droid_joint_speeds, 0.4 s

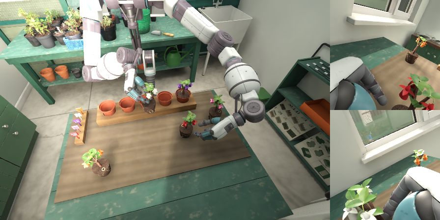R joints 37 12 -47 121 -4 -80 100, 618 151 196, 35 69 -64, 89 -46 0, 0, tips 23 43 153, 25 69 154, 9 56 78. L joints 63 49 -54 50 128 -77 -29, 732 411 102, -38 -66 -64, -87 49 1, 22, tips 21 -28 153, 22 -87 155, 9 -54 93. Torso joints 559. Base. Camera 1141 252 733, -64 -2 -76, -1 100 -1

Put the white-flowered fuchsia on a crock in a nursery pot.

[-0.19, -0.31, -0.34, 0.25, -1.12, -0.96, 0.44, 1.00, 0.000, 0.000, 0.000, 0.000, 0.000, 0.000, 0.000, 0.000, 0.000, -0.01, 0.01, 0.00, 0.01, 0.00, 0.01, 0.01, 0.81, 0.000, 0.000, 0.000, 0.000, 0.000, 0.000, 0.000, 0.000, 0.000, 0.001, 0.000, 0.000, 0.000]
